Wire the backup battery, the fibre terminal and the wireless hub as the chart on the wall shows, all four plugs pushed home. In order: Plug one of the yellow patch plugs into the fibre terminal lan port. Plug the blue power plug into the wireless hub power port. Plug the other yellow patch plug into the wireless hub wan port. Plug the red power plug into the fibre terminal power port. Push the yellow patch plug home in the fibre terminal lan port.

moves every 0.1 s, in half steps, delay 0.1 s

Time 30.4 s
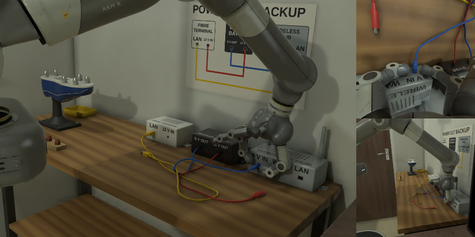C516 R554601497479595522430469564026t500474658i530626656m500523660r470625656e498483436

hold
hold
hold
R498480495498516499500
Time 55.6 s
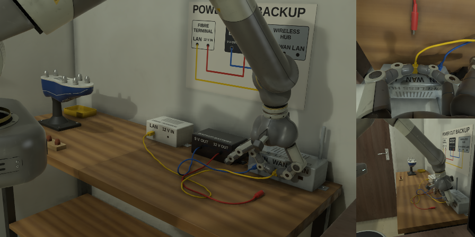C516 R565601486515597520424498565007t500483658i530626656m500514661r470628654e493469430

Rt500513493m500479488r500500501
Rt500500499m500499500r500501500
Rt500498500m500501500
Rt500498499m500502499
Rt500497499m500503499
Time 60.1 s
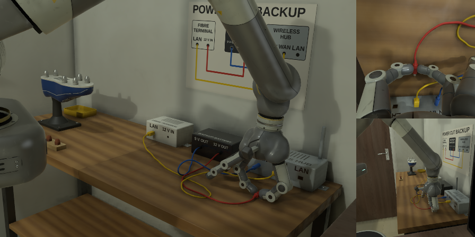C516 R550607467495600505425493566006t500483659i530625657m500513660r470625657e494468427

Ri500497503m500495497r500497503
Rt500504498i500496504m500494497r500496504
Rt500504498i500497502m500494497r500497502
Ri500498501m500493497r500498501
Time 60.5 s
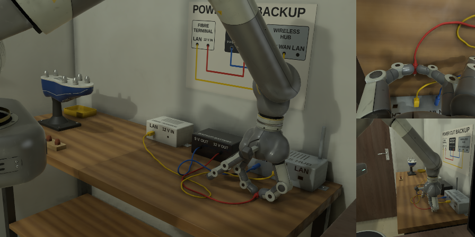C516 R550607467495600505425493566004t500484658i530622659m500512660r470622659e494468428

Ri500498501r500498502
R499496502t500505497i500496503m500492496r500496503
R495480504502500501500
R489460512504500505500t500506497i500496503m500490495r500499501
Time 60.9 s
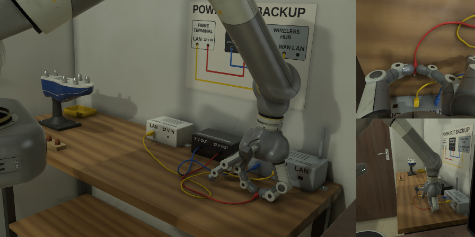C516 R550607467495600505425493566004t500485658i530619662m500511660r470620661e494468428

R472446531506500506500
R456446549506500506500t500507496i500497502m500489494r500505496e470466509
R444454563505500507500i500498502m500488493e470470518
R440466570505498507500e474478518
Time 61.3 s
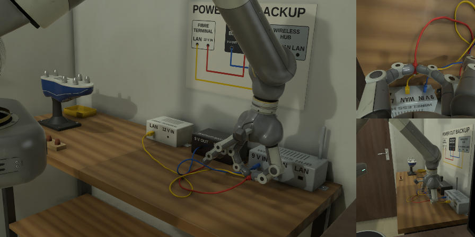C516 R544597473491599509426488566003t500485658i530615665m500511660r470618663e489462427

R436476572505498507500t500508495i500498501m500487492r500499501e478484520
R433482573506500506500e480488521
R435486574506500506500t500510494i500498501m500485491e479490523
R433490573506500506500
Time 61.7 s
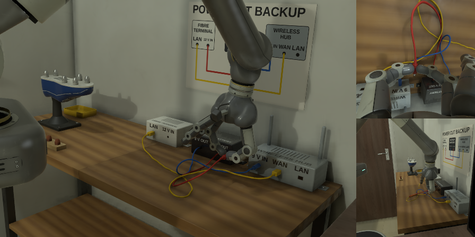C516 R530590489487598513426482565003t500485658i530612666m500511660r470618663e483457431

R435496574504500505500t500511494i500499501m500483490
R435500574504500505500
R433504575504498505500t500511493i500498502m500482489r500499501
R433508573504498505500
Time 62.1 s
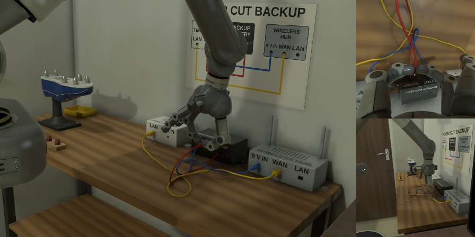C516 R515589506483597516427477564003t500485659i530611667m500511661r470617664e479457438

R435514574t500512492i500497502m500480487
R435518574504500502500
R435522574504500502500
R439524572t500514491i500499501m500479486r500498501
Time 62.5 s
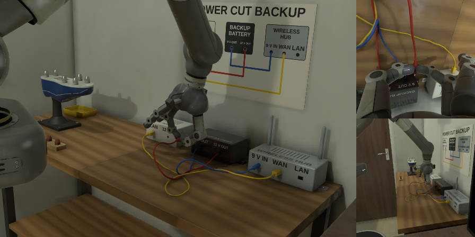C516 R500592523481597518427474563003t500485659i530608669m500511661r470616664e476460447

R442528574502500501500e478528554
R448530572i500498501m500477485r500498501
R467528562502500501500t500515490i500499500m500477484r500495503
R489522546m500476484r500494504
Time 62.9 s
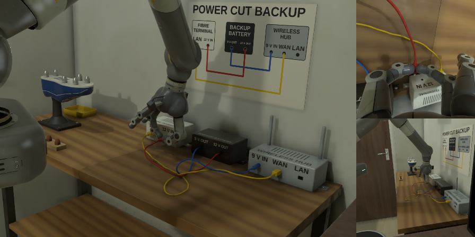C516 R487598539480596518427473563003t500485659i530607670m500511661r470614666e471467459

R498512524i500498501m500475483r500493504
R501504507503500499500t500516489m500475482r500494503
hold
R501498498t500517488i500498501m500474481r500497502
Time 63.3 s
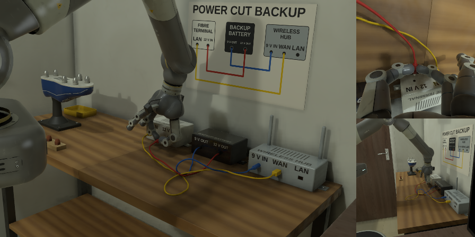C516 R485602546480596519427472563003t500485659i530605671m500511661r470606671e471471463

hold
Rt500518488i500498501m500472480r500498501
Ri500515490r500515490
Ri500520486r500520486
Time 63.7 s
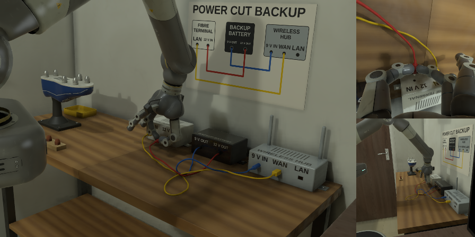C516 R485602546480596519427472562003t500485659i530604672m500511661r470603672e471471463

Ri500518487r500518487
Ri500511491r500511491
hold
hold
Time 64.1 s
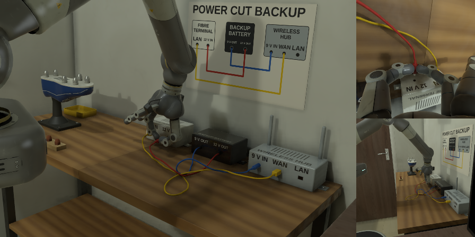C516 R485602546480596519427472562003t500485659i530625657m500511661r470624657e471471463

hold
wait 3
R505498507
R511496513
R511498513
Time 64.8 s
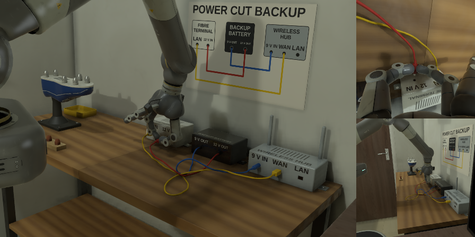C516 R486601546480596519427472562003t500485659i530626656m500511661r470626656e471471463

R509500509
R509500509
R509498509
R509500509
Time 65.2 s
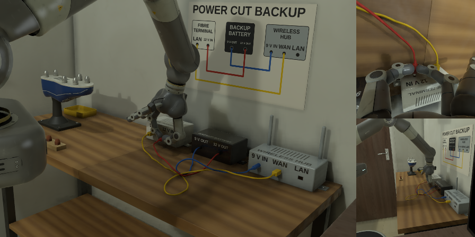C516 R488601549480596519427472562003t500485659i530626656m500511661r470626656e472474464

R509500509
R513498514
R516498517
R516498517
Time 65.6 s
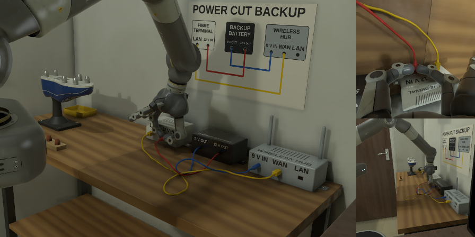C516 R489601550479596519427472563003t500485659i530626656m500511661r470626656e472475465

R513500514
R513498514
hold
hold
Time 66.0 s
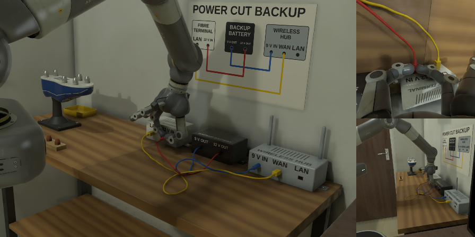C516 R490601551479596519427472563003t500485659i530626656m500511661r470626656e472477466

R507498508
R504498502
R500498500
R499498497
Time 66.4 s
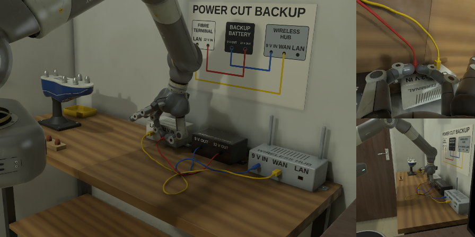C516 R490601551480596519427472562003t500485659i530626656m500511661r470626656e472476465

R499498497
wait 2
Rt500509494m500485491
Rt500499500m500499500
Rt500498500m500501500
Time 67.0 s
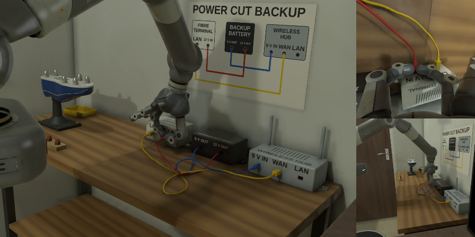C516 R490601551480596519427472562003t500485659i530626656m500511661r470626656e472475465

Rt500497500m500503500
Rt500496500m500504500
Rt500493500m500509500
Rt500494499i500499501m500508499r500499501
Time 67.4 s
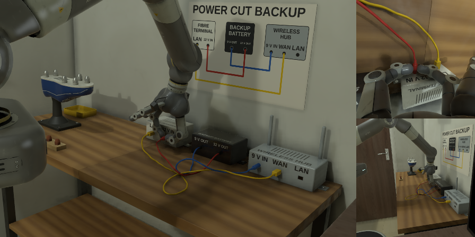C516 R490601551480596519427472562010t500481659i530626656m500514661r470626656e472475465

hold
hold
hold
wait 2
R505470491498500499500t500496500m500504500
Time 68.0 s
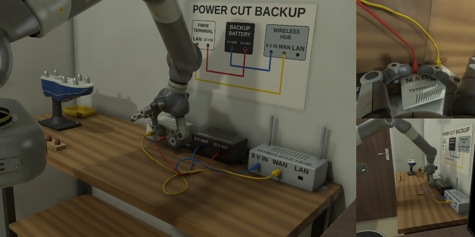C516 R490601551480596519427472562022t500477658i530625656m500521660r470625657e472475465

R510438481497500496500t500488501m500512500
R515416472495500493500t500485504m500516505
R518408467490500490500
R523408462484500487500
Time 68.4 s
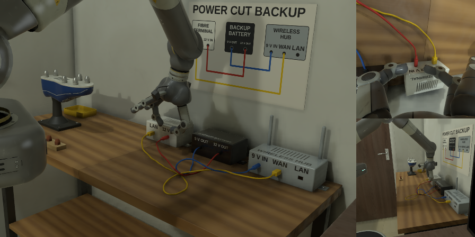C516 R492590547483597518426476563041t500468659i530625657m500532662r470625657e469467461

R526414455480500482500
R530432453478500481500
R528454456480500482500
R519478474488500489500
